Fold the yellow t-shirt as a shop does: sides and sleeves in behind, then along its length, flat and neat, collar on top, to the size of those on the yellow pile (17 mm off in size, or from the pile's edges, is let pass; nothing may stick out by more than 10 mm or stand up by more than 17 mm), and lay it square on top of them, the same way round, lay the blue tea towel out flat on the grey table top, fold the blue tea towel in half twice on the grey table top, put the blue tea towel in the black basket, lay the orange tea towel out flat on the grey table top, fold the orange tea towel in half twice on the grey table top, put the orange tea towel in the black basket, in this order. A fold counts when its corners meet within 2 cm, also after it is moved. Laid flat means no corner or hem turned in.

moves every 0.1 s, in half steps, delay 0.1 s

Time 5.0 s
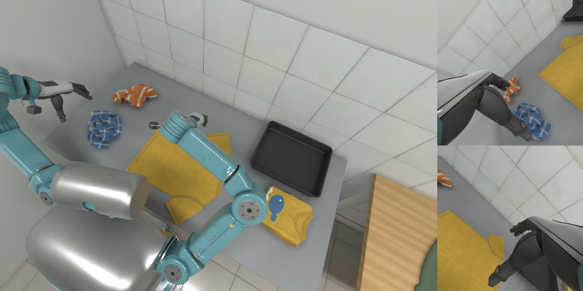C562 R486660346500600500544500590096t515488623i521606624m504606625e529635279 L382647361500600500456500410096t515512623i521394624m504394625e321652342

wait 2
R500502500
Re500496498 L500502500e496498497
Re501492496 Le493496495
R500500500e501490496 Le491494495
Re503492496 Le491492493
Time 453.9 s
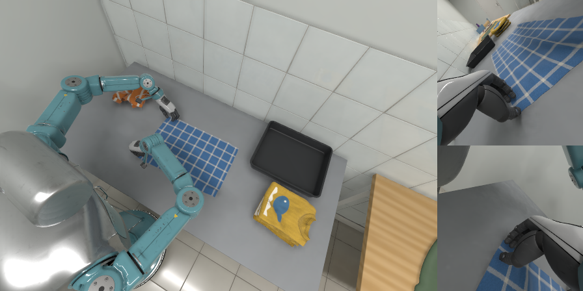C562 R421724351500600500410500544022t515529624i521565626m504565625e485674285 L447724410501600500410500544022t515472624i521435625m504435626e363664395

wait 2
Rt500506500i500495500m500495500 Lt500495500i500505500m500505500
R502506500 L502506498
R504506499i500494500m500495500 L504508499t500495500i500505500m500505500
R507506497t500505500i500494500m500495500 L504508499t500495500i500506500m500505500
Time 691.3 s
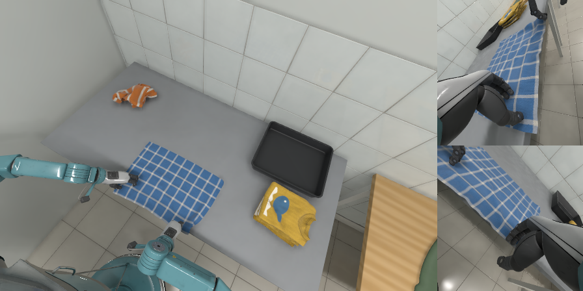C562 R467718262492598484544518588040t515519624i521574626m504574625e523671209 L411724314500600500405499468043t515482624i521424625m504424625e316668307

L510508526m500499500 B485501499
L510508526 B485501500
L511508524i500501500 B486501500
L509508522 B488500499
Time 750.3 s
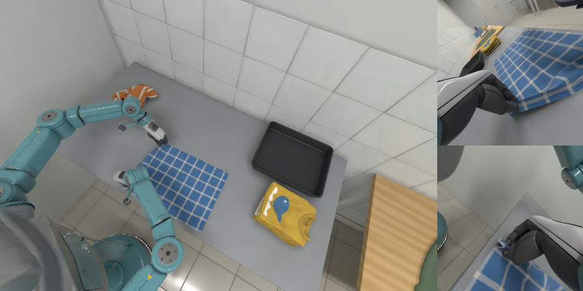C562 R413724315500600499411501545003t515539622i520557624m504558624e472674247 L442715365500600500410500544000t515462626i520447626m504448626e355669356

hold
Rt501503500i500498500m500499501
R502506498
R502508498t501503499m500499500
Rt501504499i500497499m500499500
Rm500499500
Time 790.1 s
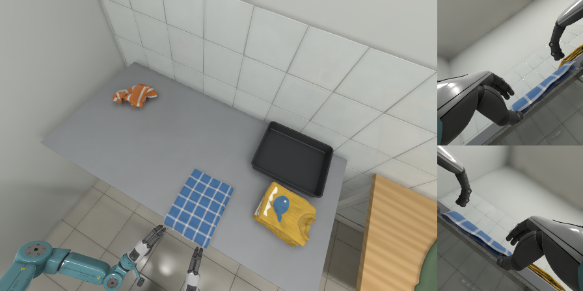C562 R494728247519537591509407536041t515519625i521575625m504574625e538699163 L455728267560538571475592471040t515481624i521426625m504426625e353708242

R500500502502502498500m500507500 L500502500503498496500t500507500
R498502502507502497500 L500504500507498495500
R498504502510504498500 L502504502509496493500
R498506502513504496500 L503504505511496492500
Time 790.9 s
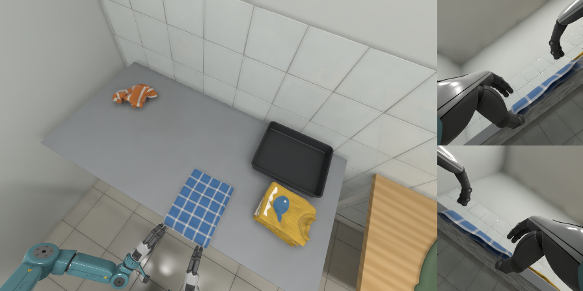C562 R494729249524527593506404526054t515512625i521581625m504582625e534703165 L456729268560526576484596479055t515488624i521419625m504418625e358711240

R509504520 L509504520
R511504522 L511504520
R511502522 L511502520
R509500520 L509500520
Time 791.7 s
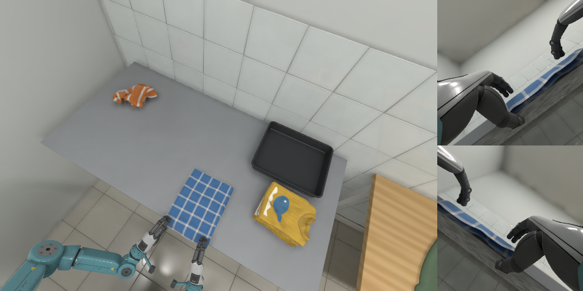C562 R498730257523526594507403525054t515512625i521581625m504582625e533702169 L460730277560526576484596479055t515488624i521419625m504418625e362710242

R506498513 L506498513
R505498509 L505498509
L503500505
R500500502 L502500502
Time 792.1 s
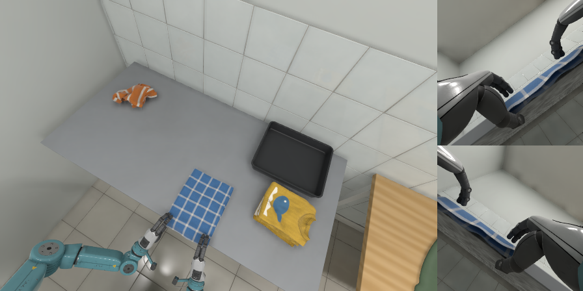C562 R499729259524526594506404525054t515512625i521581625m504582625e533701170 L461730279560526576484596479055t515488624i521419625m504418625e363710243

hold
hold
L498498498502500500500
R498498498
R497494493 L497496495
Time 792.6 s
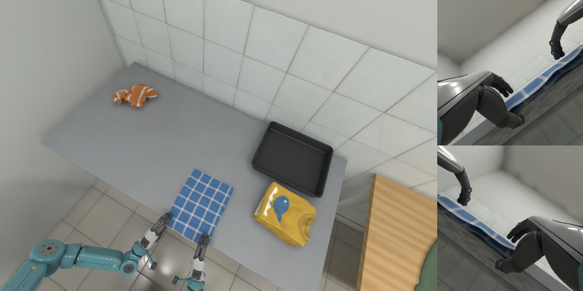C562 R499729260524526594507404525054t515512625i521581625m504582625e533701170 L461729279560526576484597480055t515488624i521419625m504418625e363710243

R497492492500502500500 L495492493
R497490493 L497488493
R497488495 L499486496
R501486496 L498486498
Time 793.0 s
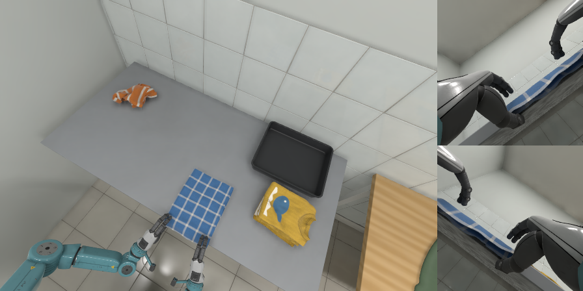C562 R498728258524526593507404526054t515512625i521581625m504582625e533701169 L460727278560526576484597480055t515488624i521419625m504418625e362709243

R500486498e506488503 L498486498
R498484498 L498486498
R498484500 L498484498
R500486500 L500484500
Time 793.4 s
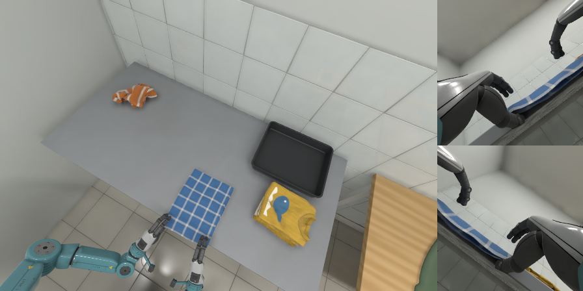C562 R498724258524526593507404525054t515512625i521581625m504582625e535699169 L460724277560526576484597480055t515488624i521419625m504418625e361708244

R500486500 L500484500
R500484500 L500486500
R500486500 L500488500
R500490500 L500490500
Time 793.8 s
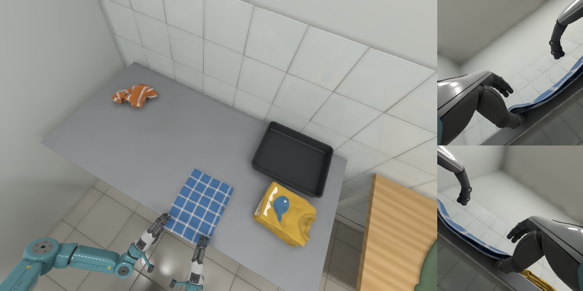C562 R498721258524526593507404526054t515512625i521581625m504582625e536698169 L460721277560526576484597480055t515488624i521419625m504418625e360707244

R500494500 Le501494506
L500498500
hold
hold
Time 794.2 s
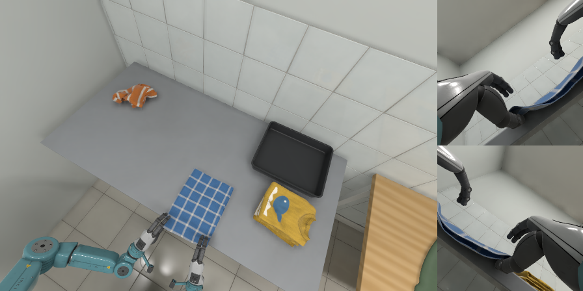C562 R498720258524526593507404526054t515512625i521581625m504582625e537697169 L460720277560526576484597480055t515488624i521419625m504418625e360706245

hold
Rt500505500i500497500m500497500 Lt500496500i500503500m500503500
Rt500507500i500495500m500495500 Lt500494500i500505500m500505500
Rm500495500
Rt500505500i500495500m500495500 Lt500495500i500505500m500505500
Rt500505500i500495500m500495500 Lt500496500i500504500m500505500
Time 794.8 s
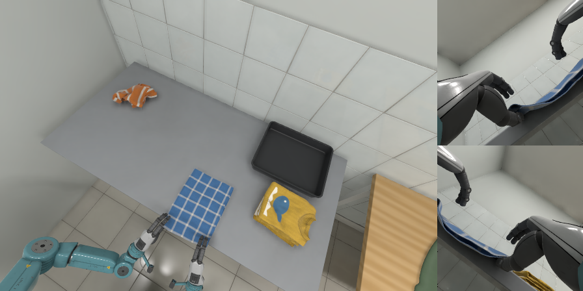C562 R498720258524526593507404526045t515517625i521577625m504577625e537697169 L460720277560526576484597480045t515483624i521423625m504422625e360706245

Ri500495500m500495500 Li500504500m500505500
Rt500505500i500495500m500495500 Lt500497500i500504500m500505500
Rt499506500i500495500m500495500 Lt500496500i500504500m500505500
Rt499507499i500495500m500495500 Lt500496500i500504500m500505500
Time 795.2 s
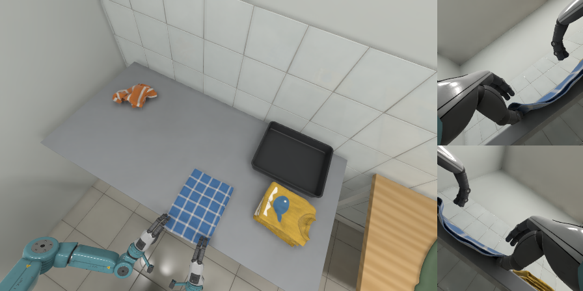C562 R498720257524527593507404526037t516518625i521571625m504571625e537697168 L460720277560526576484597480037t515480624i521428625m504428625e360706245

Ri500495500m500495500 Lt500496500i500504500m500505500
R502498502502500498500t500508499i500495500m500495500 Lt500496500i500504500m500505500
Ri500495500m500495500 Lt500496500i500504500m500505500
Ri500495500m500495500 Lt500496500i500504500m500505500
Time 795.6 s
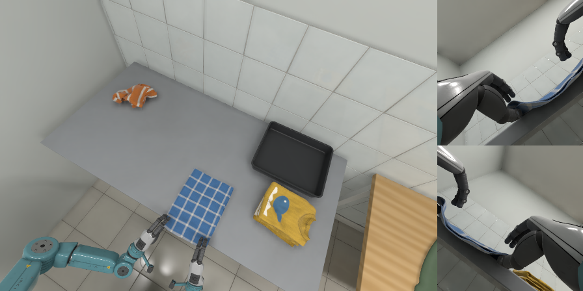C562 R498720257524526593507404526028t515522625i521565625m504565626e537697168 L460720277560526576484597480026t515475624i521433625m505435625e360706245

Rt500507500i500495500m500495500 Lt500496500i500504500m500505500
Rt500505500i500495500m500494500 Lt500496500i500504500m500505500
Rt500505500i500495500m500494500 Lt500495500i500504500m500505500
Rt500505500i500495500m500494500 Lt500495500i500504500m500505500
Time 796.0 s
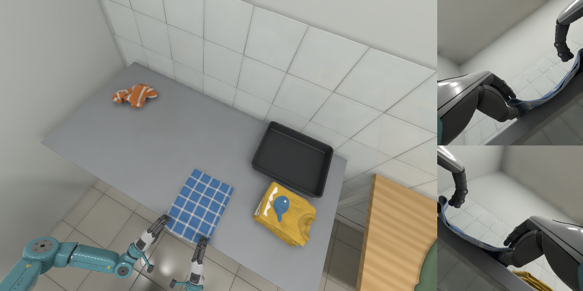C562 R498720258524526594506403525015t516529625i521559626m504558626e536697169 L460720277560526576484597480017t515471624i521438625m505441625e360706245

Rt500505500i500494500m500494500 Lt500495500i500504500m500505500
Rt499505500i500494500m500494500 Lt500495500i500504500m500505500
Rt499505500i500494500m500494500 Lt500495500i500504500m500505500
Rt500506500i500494499m500494500 Lt500495500i500505500m500505500
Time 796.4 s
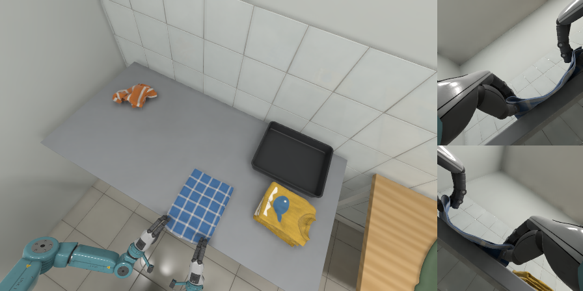C562 R498720258524526594506403525002t515534625i521553626m504551626e536697169 L460720277560526576484597480005t515465624i521443625m505447625e360706245

Rt500506499i500495498m500496499 Lt500495500i500505500m500505500
Lt500495500i500505500m500505500
Rt500510497i500493497m500495497 Lt500494499i500506499
Rt501516495i499489496m501493497 Lt500495499i500507499
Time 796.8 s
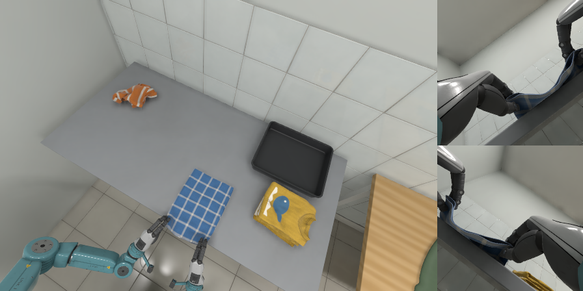C562 R498720258524526594506403525000t516536625i521551626m504549626e536697169 L460720277560526576484597480000t515463626i521446626m504450627e360706245

Rt502521492i498485494m501492496 Lt500494498i500504499m500503498
Rt501521492 Lt500487496i499507497m500506497
Lt501479493i498511496m500508496
Lt502475491i498514494m501509495
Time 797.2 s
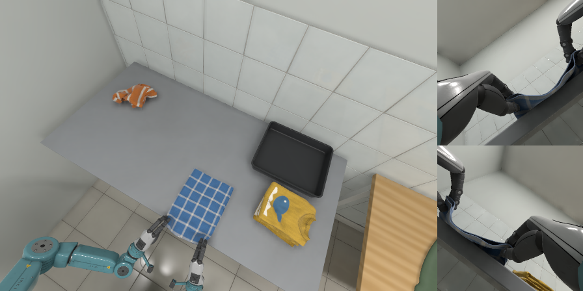C562 R498720258524526594506403525000t516536625i521549625m504546625e536697169 L460720277560526576484597480000t515464626i521448626m504451627e360706245

R500504500 L500502500m501509495
R500506498 L498506500
R498506498 L498506498
R500506498 L498506498
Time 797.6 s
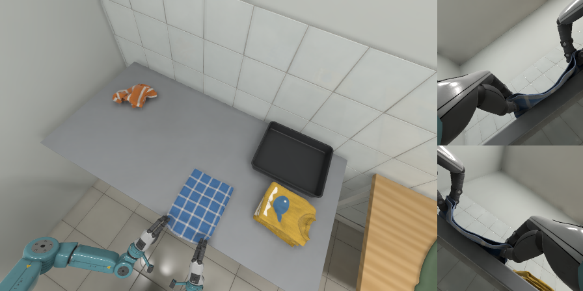C562 R498721257524526594506403525000t516536625i521549625m504546625e536697169 L460721277560526576484597480000t515463625i520448626m504450627e360706245

R500506498 L500506498
R500508498 L500508498
R498508498 L498508498
R498506498 L498506498
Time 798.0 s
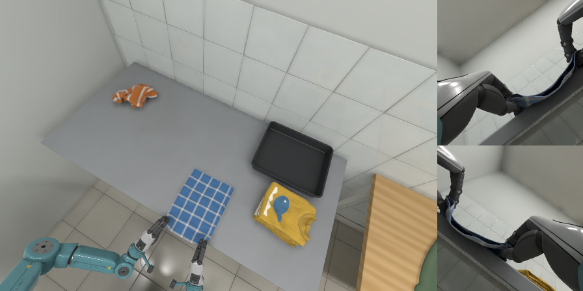C562 R498722257524526594506403525000t516536625i521549625m504546625e536698168 L460722277560526576484597480000t515463625i520448626m504450627e360707245

R500506498 L500506500
R500506500 L500506500
R498506500 L498506498
R498508498 L498506498
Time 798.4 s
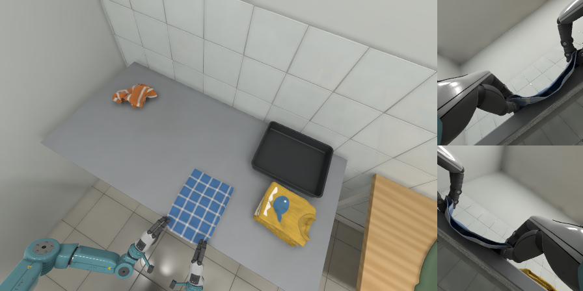C562 R498723257524525594506403525000t516536625i521549625m504546625e535699168 L460723277560526576484597480000t515463625i520448626m504450627e360708244

R500510498 L500508500
R500512500 L500508500
R500512500 L500508500500500500500t502478492i500513495
R500514500 L500506500
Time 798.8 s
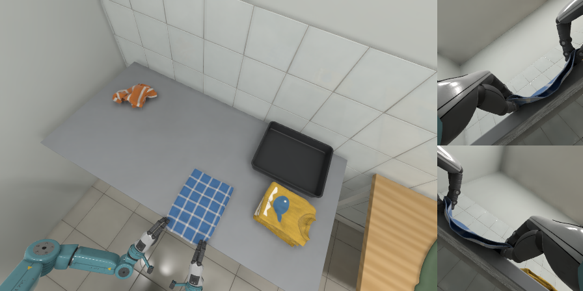C562 R498724256524525594506403524000t516537625i521549625m504547625e535699168 L459725276560526576484597480000t515462625i520448626m504450627e360708244

Lt502484494i501509496m501507496
Lt501487496i501507497m501506497
hold
hold
hold
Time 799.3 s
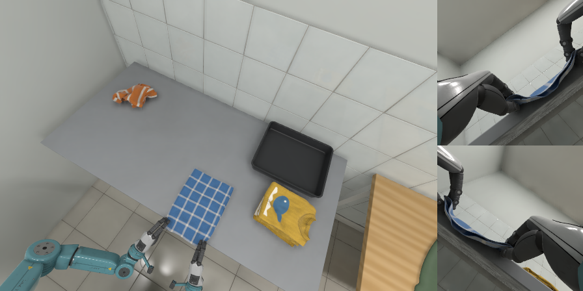C562 R497725256524525594506403524000t516536625i521549625m504548626e535700168 L459725276560526576484597480000t516463625i522447626m505450627e360708243

hold
hold
hold
hold
L502502500
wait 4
R502502500498500502500 L500498502
R502500500496500501500 L500494502498500502500
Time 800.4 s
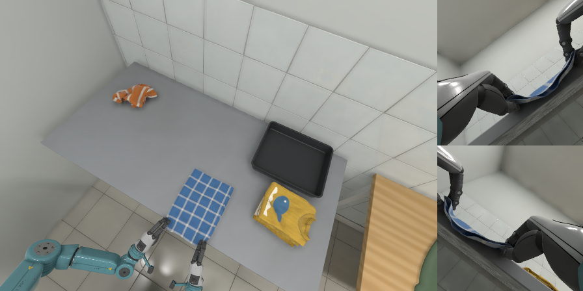C562 R497725256524525594506403524000t516536625i521549625m504548626e535700168 L459725276560526576484597480000t516463625i522447626m505450627e360709243

R502496500494498501500e510486501 L500490500495500503500
R502488498492498503500 L500484500493502505500
R502478498487498504500 L498476502491504507500
R502470498485496504500 L496468501488504510500
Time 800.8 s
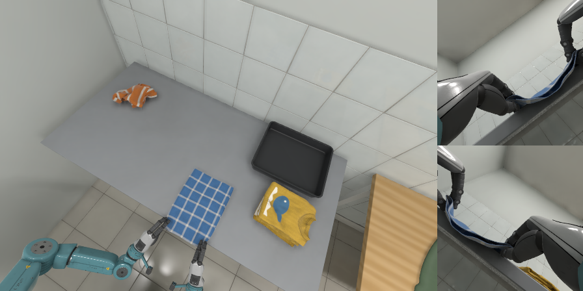C562 R498723256523531592507405530000t516536625i521549625m504547625e537698168 L459723276560530574481595476000t516463625i522447626m505450627e359707244

R502462498483496504500 L496460497486502512500
R500458498479496505500 L498454498486502512500e481468519
R500452498479498505500 L498452498486502512500e485464522
R500450498481500505500 L499450496486502512500e487466520
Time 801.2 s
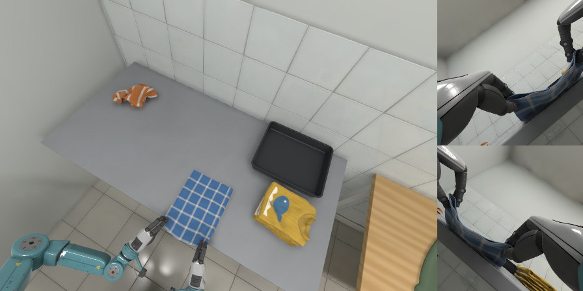C562 R498715255519544588509410543000t516536625i521549625m504546625e542691165 L459715276558543570473591468000t516463625i522447626m505450627e354702247

R499450496483500504500 L499448496486500512500e491468519
R499448496483500504500 L496448497486500512500e495466519
R499446496481500505500e516452502 L497448495484500512500
R496446497481500505500e513450506 L499448496484500512500
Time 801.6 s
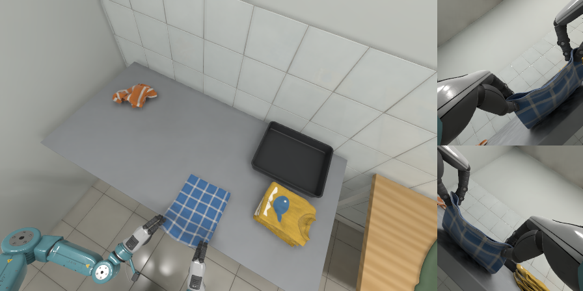C562 R498705254518556581512417554000t516536625i521549625m504546625e547682164 L458704275554555564464584458000t516463625i522447626m505450627e352694252

R499448496481500503500e511452506 L499448496486500512500
R499448496481500503500e511454506 L499450496486500512500
R497446495481500503500e509452505 L499448496486500514500
R497446495481500503500e505450505 L499446496484500514500
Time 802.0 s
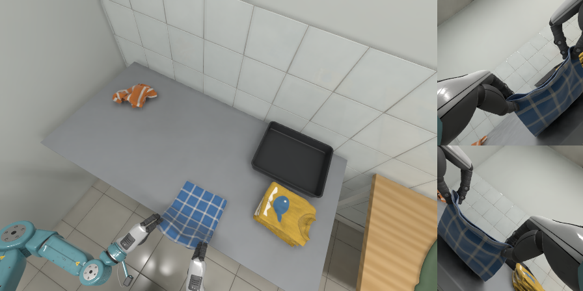C562 R497695253516566574514425564000t516536625i521549625m504546625e549672166 L457695274549565558458576451000t516463625i522447626m505450627e353686256

R499448496481500505500e503448505 L499446494484500512500
R499448496481500505500e503446505 L499448496486500512500
R499442496481500503500 L499444496486500512500
R497436495481500503500 L497438495486500512500
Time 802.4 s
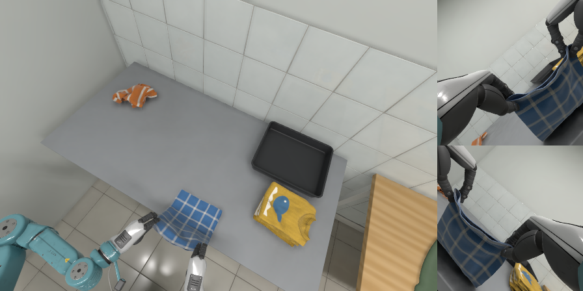C562 R496683252514577563516436575000t516537625i521549625m504546625e550661167 L457682272542576550451565442000t516463625i522447626m505450627e356676260

R497434495481500503500 L497434493486500512500
R497434495481500503500 L499434494486500512500
R497436495483500506500e492442501 L499436496484500512500e525442508
R496440497483500506500 L499440496484500512500e523442505
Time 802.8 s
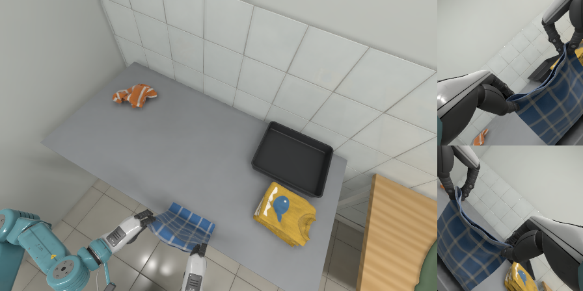C562 R496669250512585552518447583000t516537625i521549625m504547625e549649167 L456669271535584542445554436000t516463625i522447626m505450627e361665263

R498446498481500503500 L499446496486500512500e518450505
R498458498481500503500 L500456498486500510500
R500472500483500504500 L500470500488500510500
R500486500487500504500 L500486500491500509500
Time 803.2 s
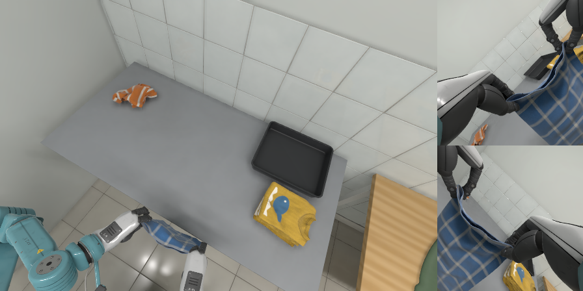C562 R495659249509591540519459589000t516537625i521550625m504547625e547639168 L455658270528591532442542431000t516463625i522447626m505450627e365655264

R500510500492500503500 L500510500493500505500
R500530500 L500530500
R500540500 L502538500
R500534500 L500536500
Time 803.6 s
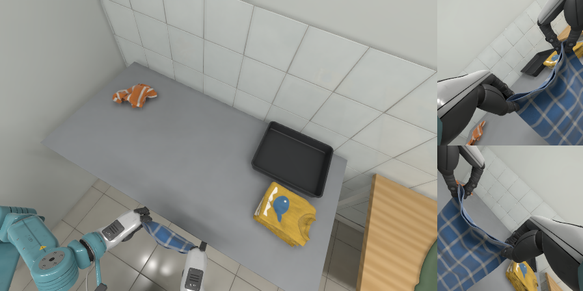C562 R495662249507593535520464591000t516537625i521550625m504547625e547639169 L455661270524593529440538429000t516463625i522447626m505450627e367654265

R500524500 L500526500
R500514500 L500514500
hold
L500502500
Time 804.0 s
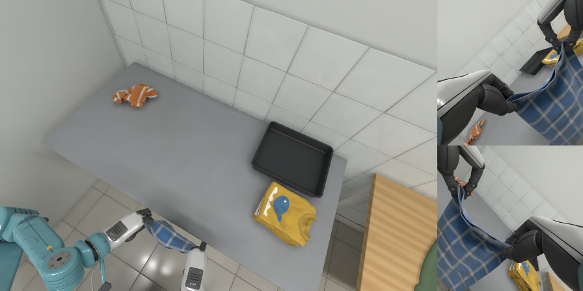C562 R495666249507593536520464591000t516537625i521550625m504547625e547642169 L455666270524593529440538429000t516463625i522447626m505450627e366658265

hold
hold
hold
hold
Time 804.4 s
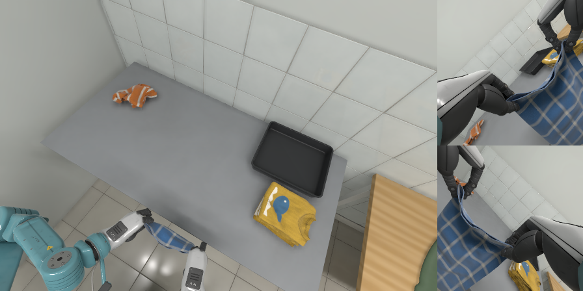C562 R495666249507593536520464591000t516537625i521550625m504547625e547642169 L455666270524593529440538429000t516463625i522447626m505450627e365658264

hold
hold
hold
hold
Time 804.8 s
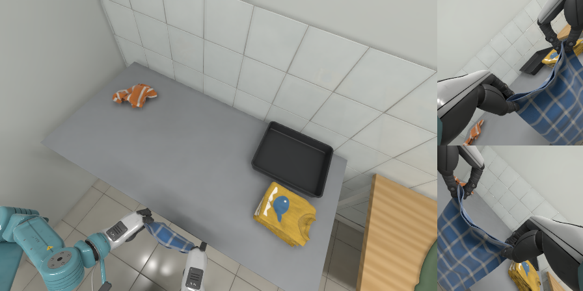C562 R495666249507593536520464591000t516537625i521550625m504547625e547642169 L455666270524593529440538429000t516463625i522447626m505450627e365658264

hold
hold
hold
hold
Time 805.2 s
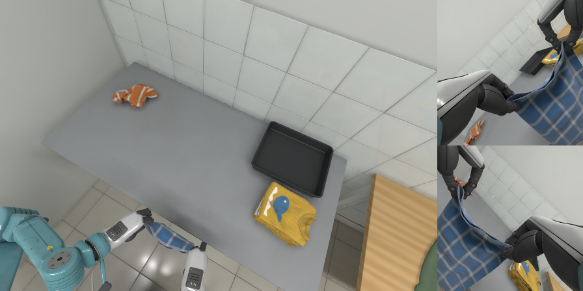C562 R495666249507593536520464591000t516537625i521550625m504547625e547642169 L455666270524593529440538429000t516463625i522447626m505450627e365658264

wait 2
R502500502 L502500502
R503500507 L503500507
R506502511 L504500513
R508502517 L508502517
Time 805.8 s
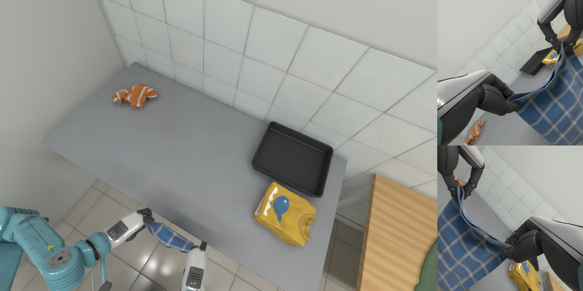C562 R495666250507593536520464591000t516537625i521550625m504547625e547642169 L456666270525593529440538429000t516463625i522447626m505450627e366658264

R512502526 L512502526
R516504531502500498500 L515504533
R519506535e497500506 L517508537
R519506537 L517510537500500502500
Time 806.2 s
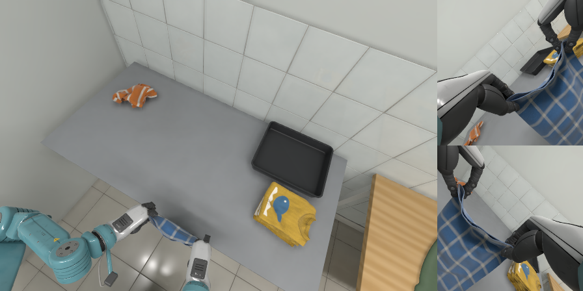C562 R497667254508593536520464591000t516537625i521550625m504547625e547643170 L458666274524593529440538429000t516463625i522447626m505450627e366659265

R517508537 L517510537e506500501
R517510535 L517512535
R517514533 L517514533
R515518533498500500500 L517520533498500500500
